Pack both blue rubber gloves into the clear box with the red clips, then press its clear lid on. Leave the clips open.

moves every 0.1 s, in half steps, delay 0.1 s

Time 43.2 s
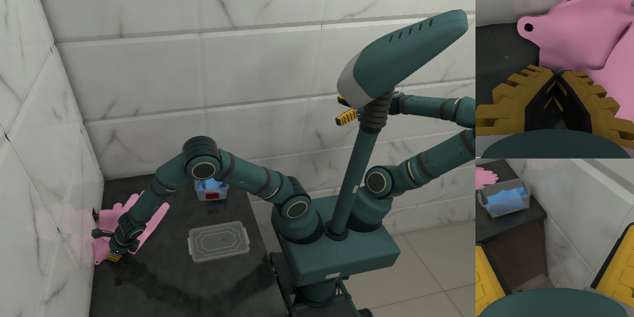C541 R599670514411534529525484595087e680630428 L397751410450587504507500600000e479647416

L488472511
L511440508500502500530
L543422514498494496500
L570420518498488492540
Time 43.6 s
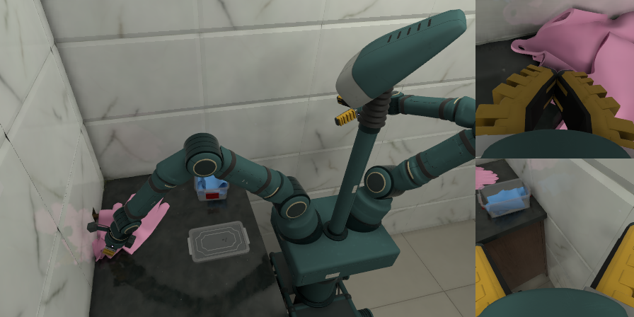C541 R598670514411535529525484595087e680630428 L397743412450587506511500599000e481645417

L581428522500486491540
L583432522501484488540
L585432522499484489540
L581436522499484489528
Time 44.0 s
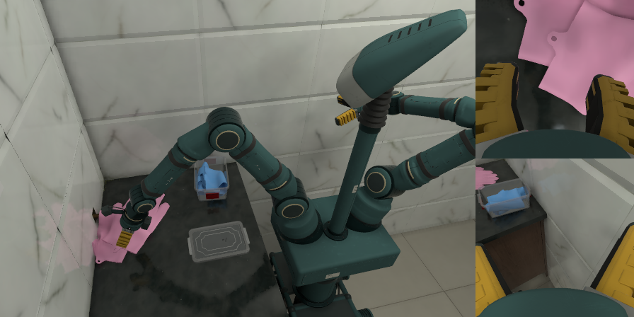C541 R598670514411535529525484595087e680630428 L413728417456590501501499600071e496630425

L554458513
hold
hold
hold
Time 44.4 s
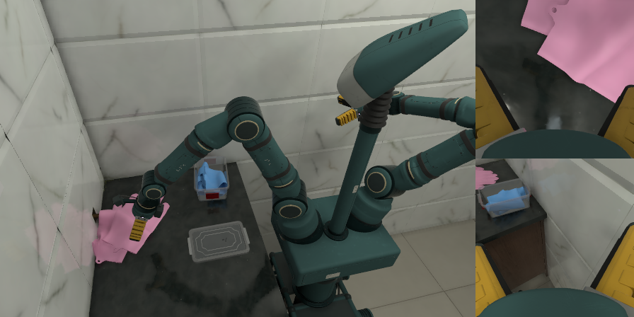C541 R598670514411535529525484595087e680630428 L422721419459591498495500600087e507623427

L485512501488518506460
L469524500473538514460
L455536500466548517460
L457534500466548517500
